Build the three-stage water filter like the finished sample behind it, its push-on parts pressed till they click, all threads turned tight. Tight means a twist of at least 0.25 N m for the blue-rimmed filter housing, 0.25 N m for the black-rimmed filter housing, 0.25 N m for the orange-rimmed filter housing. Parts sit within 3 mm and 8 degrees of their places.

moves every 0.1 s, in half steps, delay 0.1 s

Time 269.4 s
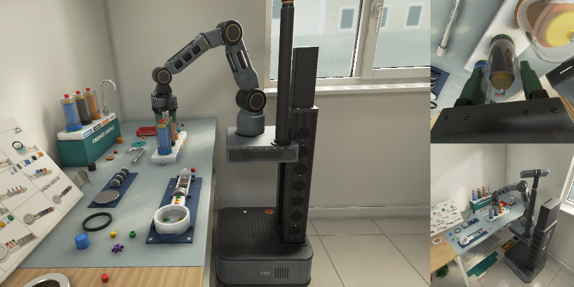C521 R450577514500600500575500567056e519488545

R502498501498614499500
R502498501498612499500
R502498501498612499500
R502498501498612499500
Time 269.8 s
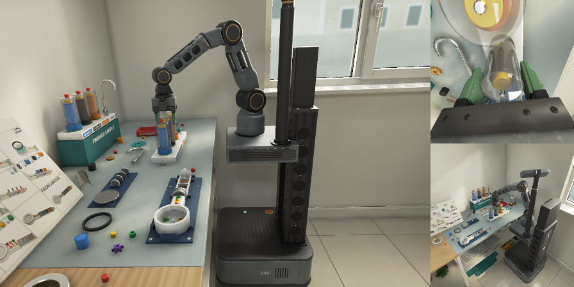C521 R450577514500600500600500492056e519488545

R502498501498614499500
R502498501498614499500
R502498501498612499500
R502498501498614499500
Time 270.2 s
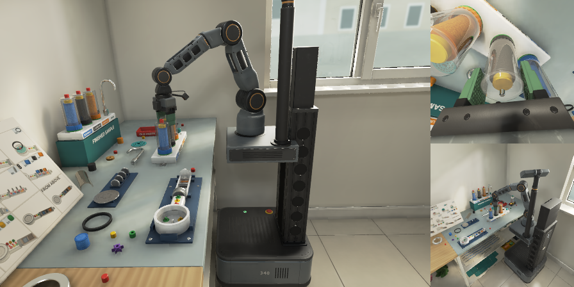C521 R449577514500600501563501422056e519488545

R502498501498614499500
R502498501498614499500
R502498501498610499500
R502498501497594501500
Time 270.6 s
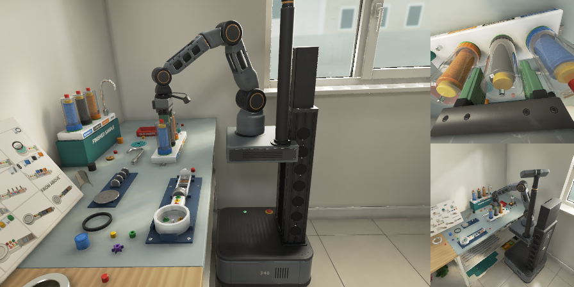C521 R449577515500600501487501401056e518488545

R503498499497574501500
R500498500500556500500
R500498500500544500500
R499498502500534500500
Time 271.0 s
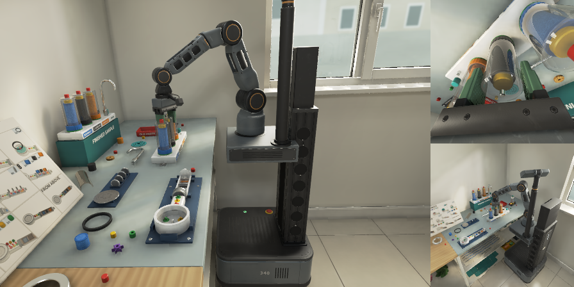C521 R450577514500600500444500417056e519488545

R499498502498526499500
R500498500500516500500
hold
hold
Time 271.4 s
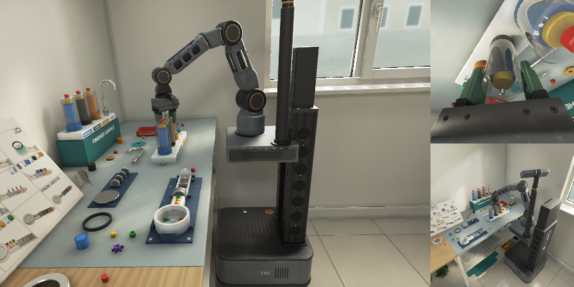C521 R450577514500600500432500426056e518488545

R500498500500512500500
R500498500500520500500
R499498502500522500500
R499500502500520500500
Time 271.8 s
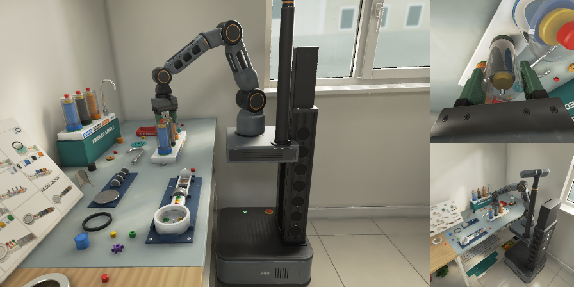C521 R450577514500600501427500431056e518488545

hold
R502500501500508500500
hold
hold
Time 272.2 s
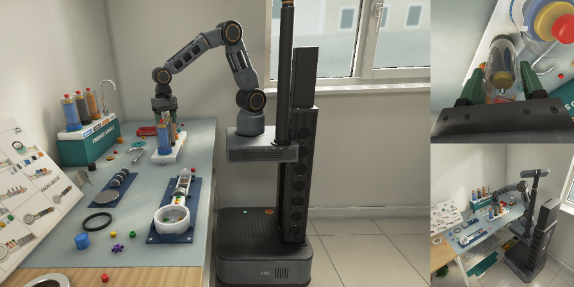C521 R450577514500600501423500436055e518488545

R500500500500504500511
hold
hold
hold
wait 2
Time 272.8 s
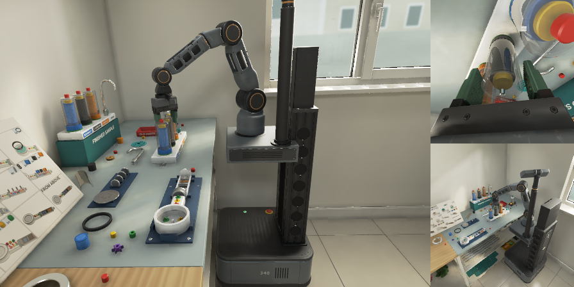C521 R450577514500600501423500437066e518488545

R500494500
R502470501
R504442498500496500468
R513420480500484500500
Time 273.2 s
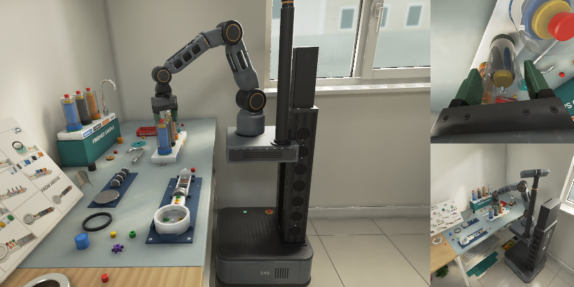C521 R450575514500600501422501437066e519488545

R524416458500470500500
R536440442500452500500
R540474436498438499500
R539500434498430499500
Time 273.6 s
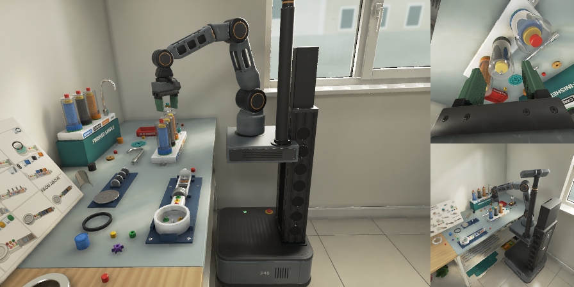C521 R454560507500600501436500423055e526486546

R538510436500428500500
R537518441500428500500
R536526442500428500500
R535534444500430500500
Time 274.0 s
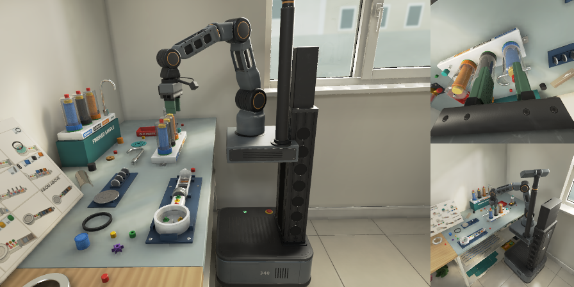C521 R462561494500600500483500402034e527486543

R536542442500430500500
R535556440498428499500
R535572440498428499500
R538588436500428500500
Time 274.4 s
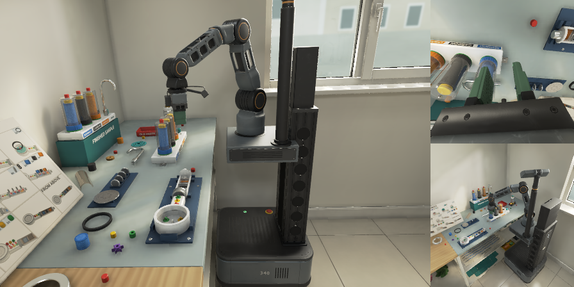C521 R469570482500600500533500406034e525488537

R540596436500432500500
R538596439500440500500
R532586445500452500500
R524566458498470499500
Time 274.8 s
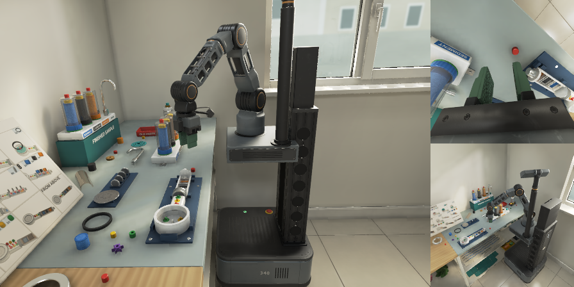C521 R477589469500600501574500432034e521493525

R516548475498486499500
R507526488
hold
hold
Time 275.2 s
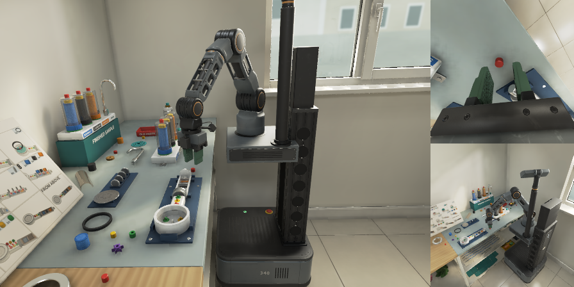C521 R481600463500600500583500444034e519498518

hold
R496510502
R491522504499498502500
R491532504
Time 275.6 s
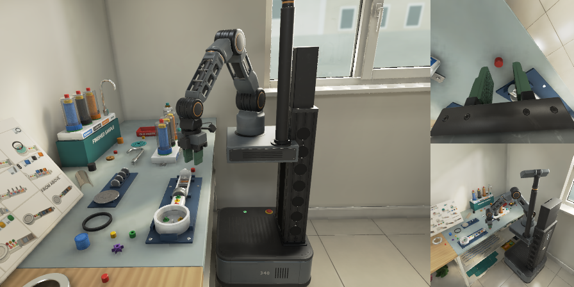C521 R481600463500600500583500444034e518498518

R494534501
R499530502
R500522500
R500512500
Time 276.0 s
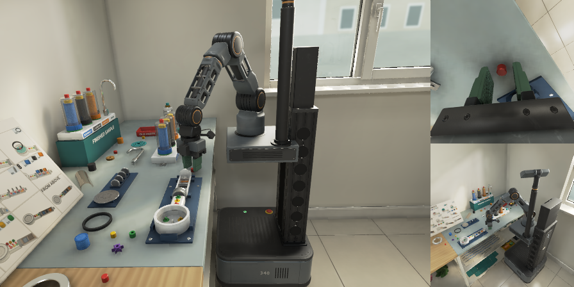C521 R480607463500600500583500444034e516501515

R500504500
hold
R500498500500500500466
R500500500
hold
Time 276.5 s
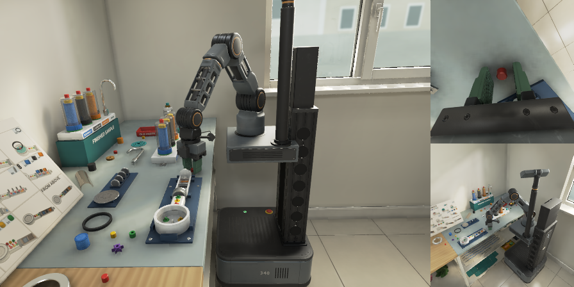C521 R480608463500600500583500444034e516501515

hold
hold
hold
hold
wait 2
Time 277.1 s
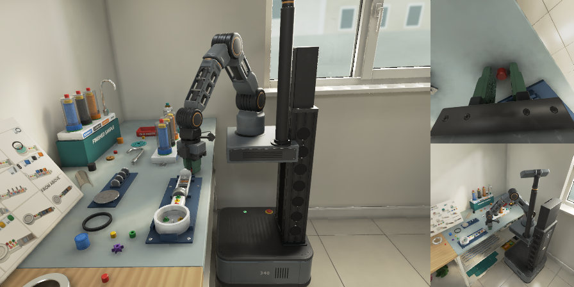C521 R480609463500600500583500444021e516501515

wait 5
R500502500
hold
hold
R497478508500502500500
R491454518500504500500
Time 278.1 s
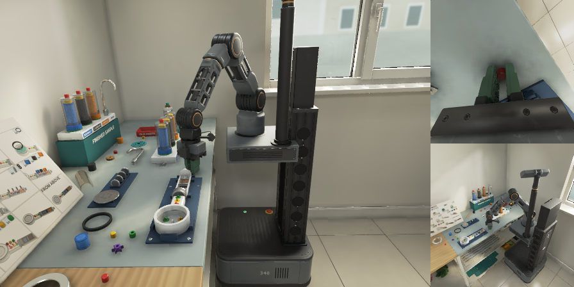C521 R480609463500600500583500444015e516501515

R482430533500508500500
R472420544500512500500
R468414551500516500500
R468414555501516498500
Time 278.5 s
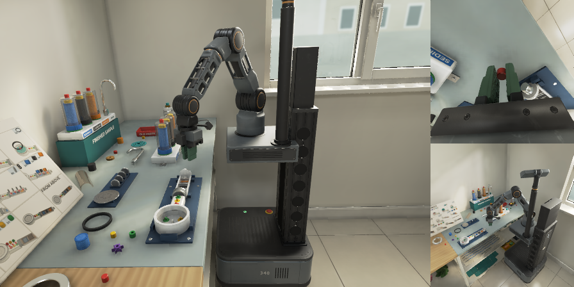C521 R476596469499600499580500440015e518495523

R468416555501516498500
R468416555502518501500
R468416555502518501500
R467420557500518500500
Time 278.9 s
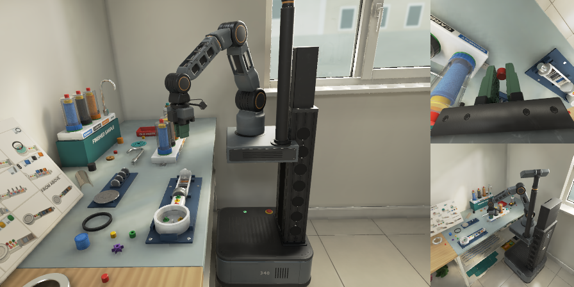C521 R470578480500600499572500431015e523489534

R462428564500520500500
R457436572500524500500
R453448579501526498500
R452460581503526499500
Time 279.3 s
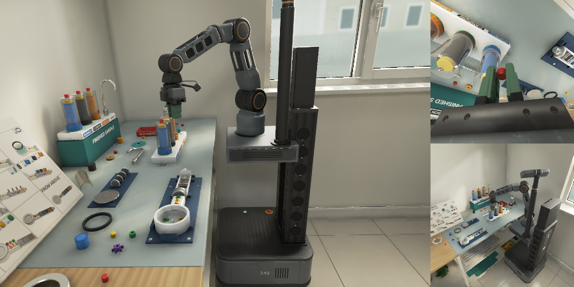C521 R462563494500600499561500421015e526486543

R454488577502526501500
R457510572502524501500
R466526554500518500500
R478526536500512500500
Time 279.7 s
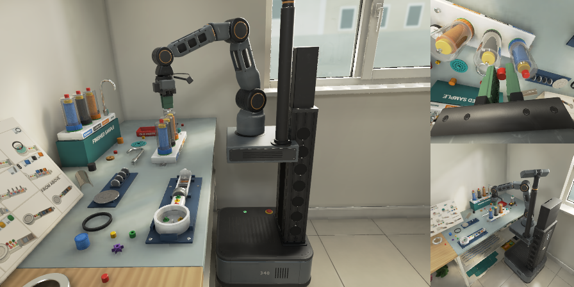C521 R452559510500600500545500411015e525486547

R489516517
R497506505
hold
hold
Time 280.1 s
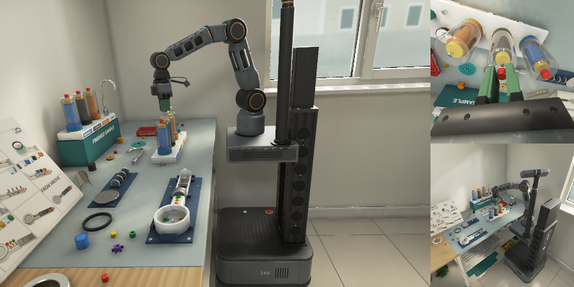C521 R449563514500600500540500408015e523486547

R498504499
R497508498
R497514498
R498518499
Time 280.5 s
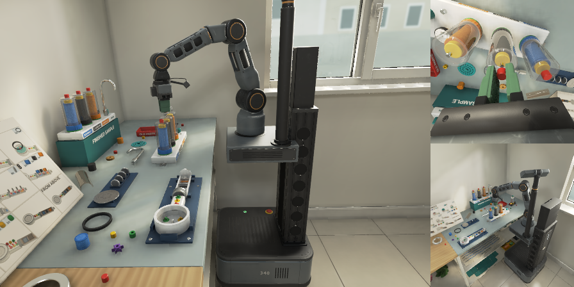C521 R449564514500600500540500409015e523487547

R500520500
R500520500
R500520500
R500522500
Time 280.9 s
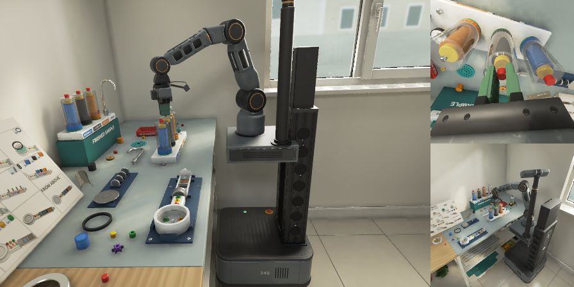C521 R449567514500600500540500409015e522487546

R500522500
R498524499
R498526499
hold
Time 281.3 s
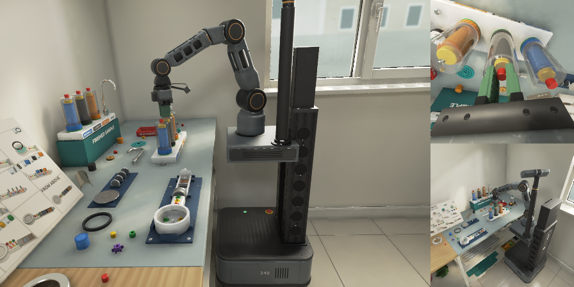C521 R449569514499600500540500409015e521487546

hold
hold
R500508500
R500500500500500500514
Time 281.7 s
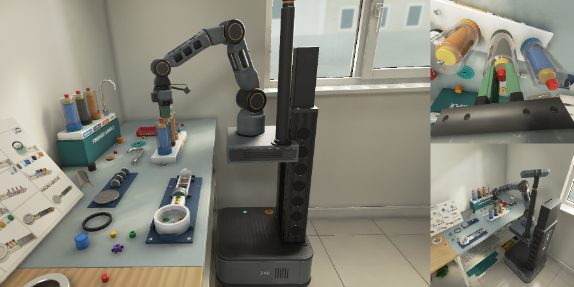C521 R449569514499600500541500409015e521487546

R500498500
hold
hold
hold
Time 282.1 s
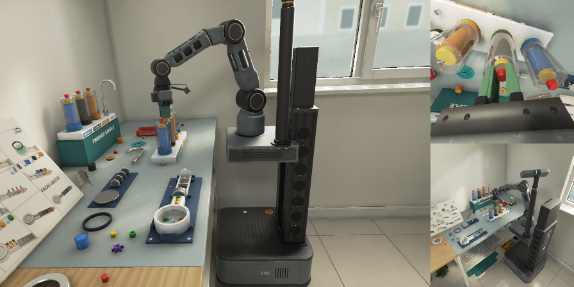C521 R449569514499600500541500409018e521487546

hold
R498496499500500500505
R488480500500502500500
R474464500500504500500
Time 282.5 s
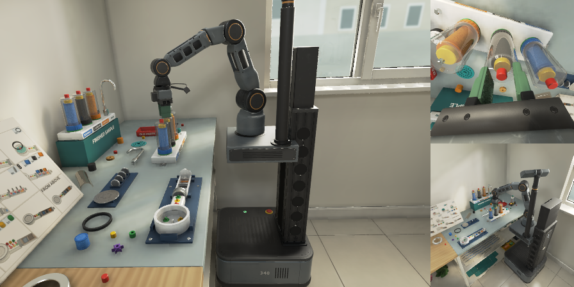C521 R449569514499600500541500409034e521487546

R444474503499510502500
R417498505500514504500
R404530503499518506500
R409550502499518506500
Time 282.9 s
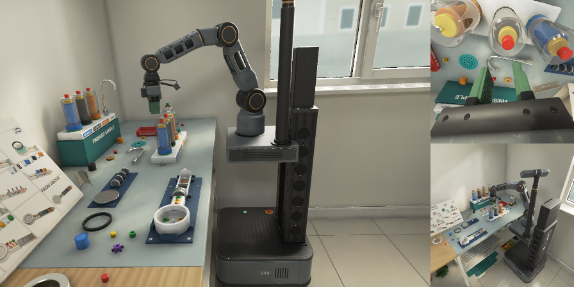C521 R436565515498600500533500406034e515490544

R414562503497516508500
R414564503499516509500
R414566503499516509500
R414566503499516509500
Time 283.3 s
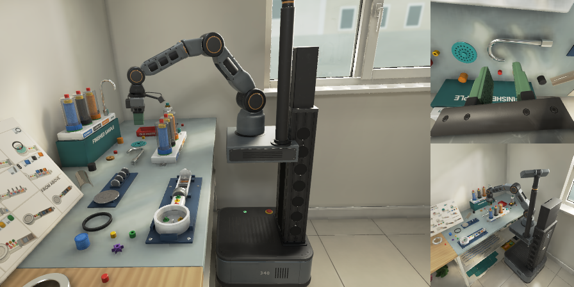C521 R418577515493600499522501402034e499499541

R415566504497514508500
R416564502497512508500
R421562502499512506500
R428556502499510506500
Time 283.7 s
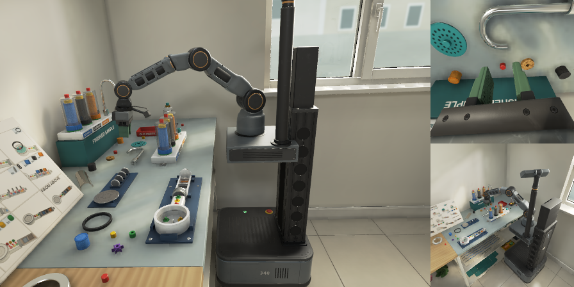C521 R400591515488599499512500401034e485513539

R444544503500506504500
R462532500
R481518500
hold
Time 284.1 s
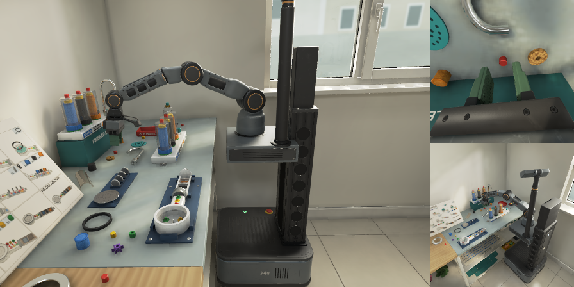C521 R390599516486599499508500400034e476527538

hold
hold
R497512498500502500500
R495524497
R495534497
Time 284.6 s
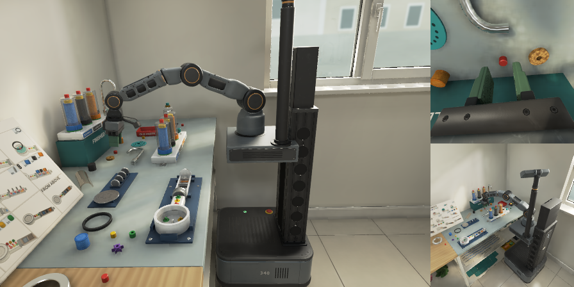C521 R389600516486599499508500400034e475529538

R494532499
R496528500
R497522501
R500512500
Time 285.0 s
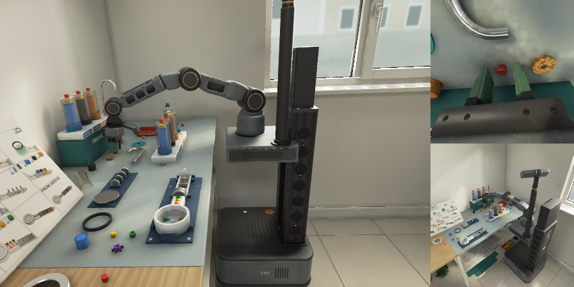C521 R388607515486599499507500400034e474533537

hold
hold
R500500500500500500466
hold
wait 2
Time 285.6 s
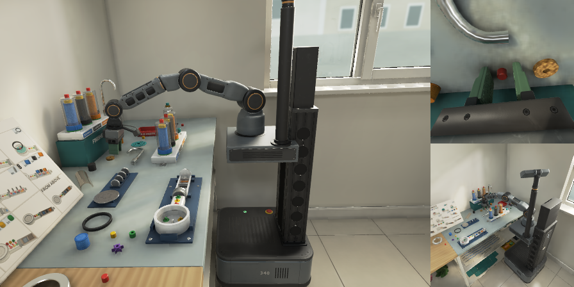C521 R388608515486599499507500400034e473534537

hold
hold
hold
hold
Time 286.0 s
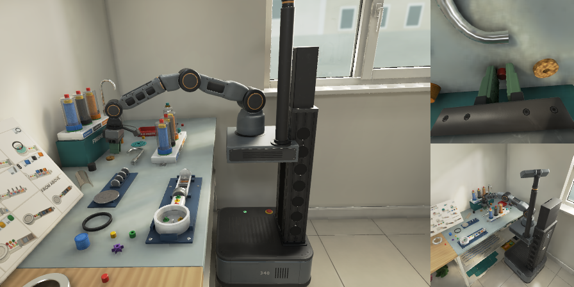C521 R388608515486599499507500400015e473534537

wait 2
R510476504
R522452507
R543430515
R558426520500498500500
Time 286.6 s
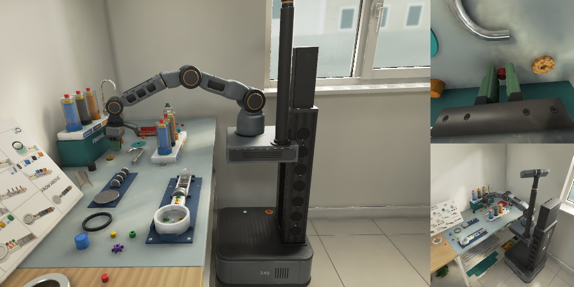C521 R390604516486599499507500400015e475529538

R568422524500496500500
R572422524498494499500
R574424525499494497500
R576428526501494498500
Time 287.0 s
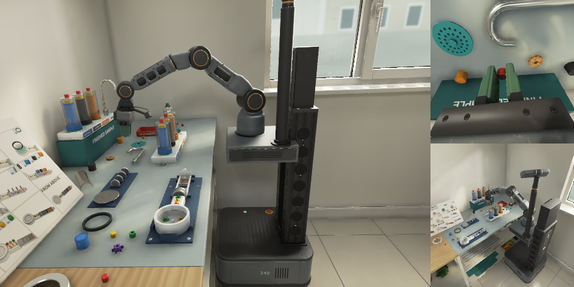C521 R403588520485599498510500401015e488509541

R577430527501494498500
R580432526501492498500
R582432528501492498500
R582432528500494500500
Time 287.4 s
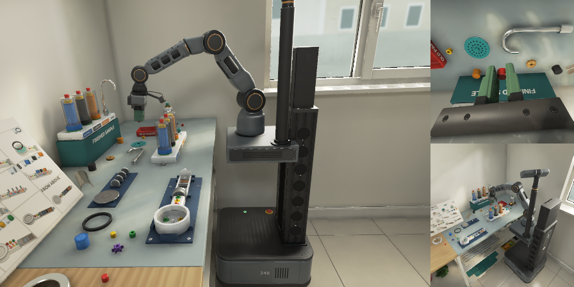C521 R419573526486599498515500401015e504495546

R582434528500494500500
R582442528501494498500
R582470528501494498500
R578500525
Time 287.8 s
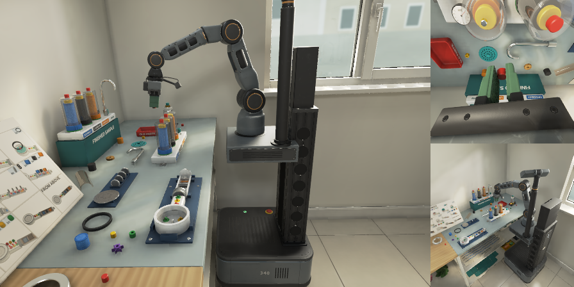C521 R436560531485599497519500402015e523486551

R563518520
R541522514
R519516507
hold
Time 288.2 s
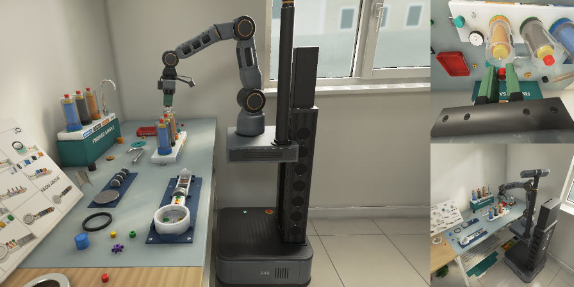C521 R449562535486599497520500402015e534484554

hold
R500500500
hold
R500504500
R500508500
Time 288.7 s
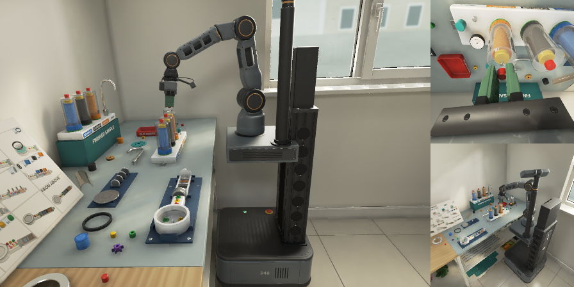C521 R450563536486599497520500402015e535484554

R500514500
R500516500
R500518500
R500518500
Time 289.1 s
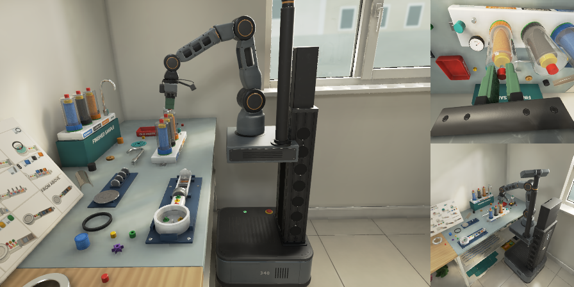C521 R450566536486599497520500402015e534484554

R500518500
R500520500
R500520500
R500526500
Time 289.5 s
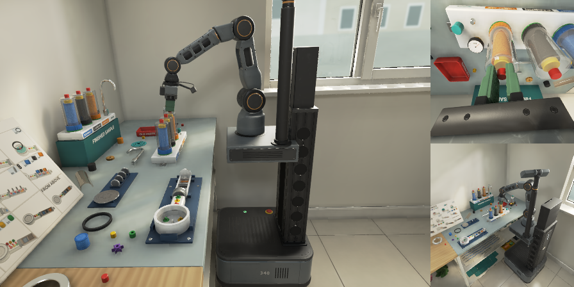C521 R450568536485599497520500402015e533484554

R500528500
hold
hold
R500510500
R502502501499500497514
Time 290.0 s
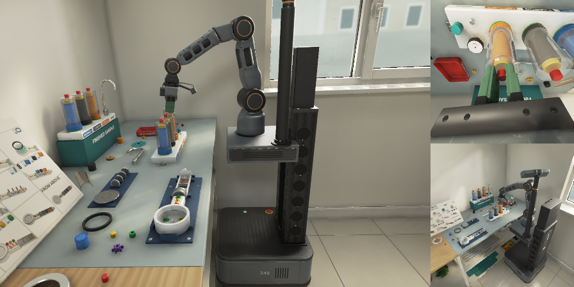C521 R450569536485599497520500402015e533484554

R502500501
hold
R500498500
R497496498500500500497
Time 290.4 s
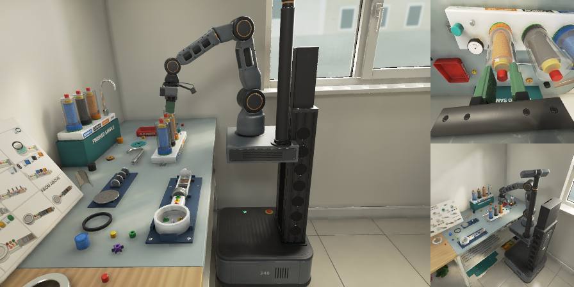C521 R450569536486599497520500402028e533484554

R492476490498502499500
R483458478494508499500
R472462459483528497500
R461478445473548495500
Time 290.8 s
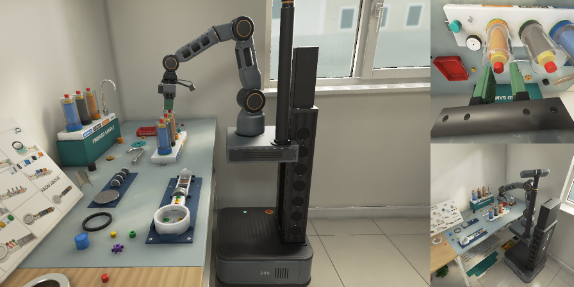C521 R449564533486599495518498402025e532484553

R458494443468558492500
R464500449467560489500
R468506454467560484500
R469508455468558483500
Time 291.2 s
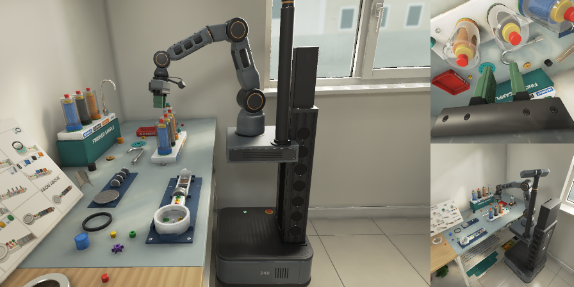C521 R441562523487597480480478405025e525486551

R468512457471558479500
R470518458470558476500
R472528459469556474500
R472536459470554472500
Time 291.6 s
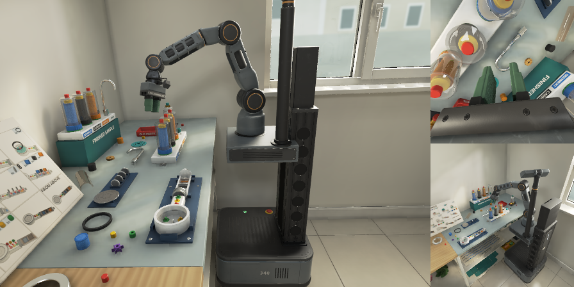C521 R434564513490593465439466428025e517488550

R470546458472554469500
R469556455473554464500
R468566454474552462500
R466570453474550462500
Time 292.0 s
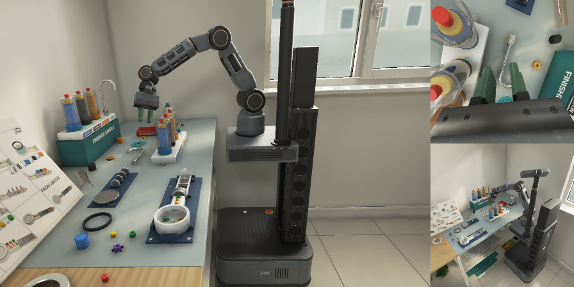C521 R428573504493586450410473465025e506494547

R467574451477544462500
R469574452479536466500
R472562461488522478500
R481544474494508491500
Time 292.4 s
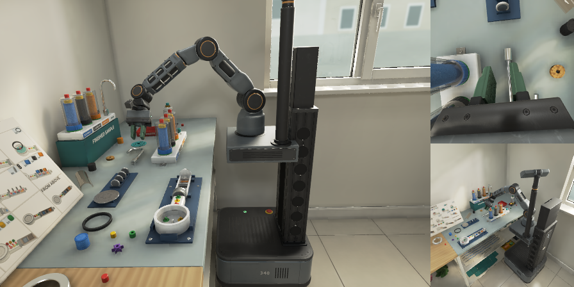C521 R421588494497578438400496499025e492504543

R491522487498502499500
hold
hold
hold
